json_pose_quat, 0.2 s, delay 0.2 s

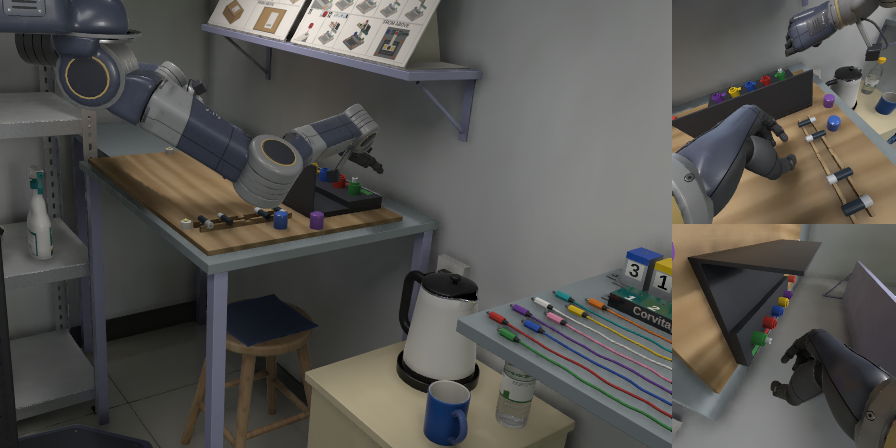R 707 -78 966, 81 14 -57, -16 99 1, 19, tips 15 23 124, 15 71 125, 7 44 72, -10 41 63, -22 40 57. L 419 33 945, 4 -42 -91, -100 -6 -1, 13, tips 15 -27 124, 16 -66 125, 7 -44 74, -10 -40 66, -22 -39 60. Base. Camera -171 -1325 1368, 51 79 -34, 86 -51 8
{"right": {"position": [0.707, -0.078, 0.966], "rotation": [0.463, -0.069, 0.882, 0.043], "gripper": 0.019, "thumb": [0.015, 0.023, 0.124], "index": [0.015, 0.071, 0.125], "middle": [0.007, 0.044, 0.072], "ring": [-0.010, 0.041, 0.063], "little": [-0.022, 0.040, 0.057]}, "left": {"position": [0.419, 0.033, 0.945], "rotation": [0.144, 0.712, -0.669, 0.160], "gripper": 0.013, "thumb": [0.015, -0.027, 0.124], "index": [0.016, -0.066, 0.125], "middle": [0.007, -0.044, 0.074], "ring": [-0.010, -0.040, 0.066], "little": [-0.022, -0.039, 0.060]}, "base": [0.000, 0.000, 0.000]}

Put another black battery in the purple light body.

{"right": {"position": [0.709, -0.106, 0.972], "rotation": [0.462, -0.069, 0.883, 0.043], "gripper": 0.020, "middle": [0.006, 0.044, 0.074], "ring": [-0.010, 0.042, 0.064], "little": [-0.021, 0.040, 0.059]}, "left": {"position": [0.372, -0.009, 0.917], "rotation": [0.197, 0.705, -0.646, 0.215], "gripper": 0.014, "thumb": [0.015, -0.026, 0.124], "index": [0.015, -0.067, 0.125], "ring": [-0.011, -0.040, 0.066], "little": [-0.021, -0.039, 0.059]}}
